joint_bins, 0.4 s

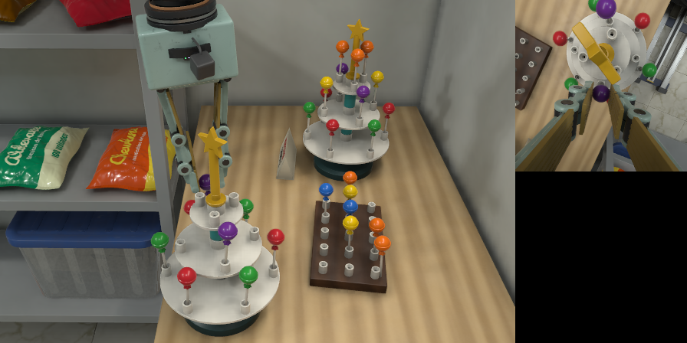R joints 27 43 102 -7 34 -35, 724 -373 234, -2 -7 -100, -24 97 -6, 25. Torso joints 221. Base. Camera 63 -458 704, 82 1 -58, 1 -100 0

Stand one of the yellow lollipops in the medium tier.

128 128 127 128 129 128 47 128 128 128 128
